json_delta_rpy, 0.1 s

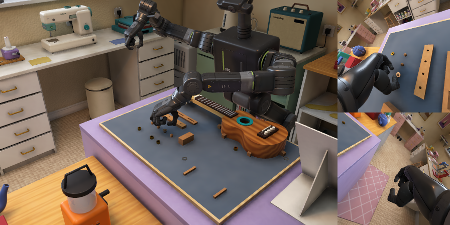R 424 -386 179, 0 0 -100, 100 0 0, 10, tips 18 29 107, 18 65 107, 6 44 74, -10 40 66, -22 39 59. L 632 102 43, 0 0 -100, -71 70 0, 9, tips 18 -30 107, 18 -64 107, 6 -44 74, -10 -40 66, -22 -39 59. Base. Camera 1245 870 686, -55 -66 -51, -77 64 -1

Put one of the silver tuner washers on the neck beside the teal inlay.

{"right": {"grip": 0.11}, "left": {"position": {"x": 0.1, "y": 0.0, "z": -2.3}}}
